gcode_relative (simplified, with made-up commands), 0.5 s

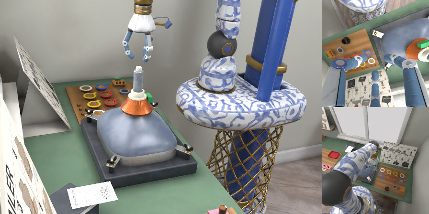R 378 -17 270, -1 2 -100, 76 65 0, 46, tips 0 -31 146, 27 16 147, -27 15 147. Base. Camera 819 1152 711, -37 -81 -46, -92 38 8

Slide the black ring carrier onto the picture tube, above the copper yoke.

G91 G1 X-31.9 Y-80.2 Z-83.2 A-0.4 B-0.4 C0.0 S47.1
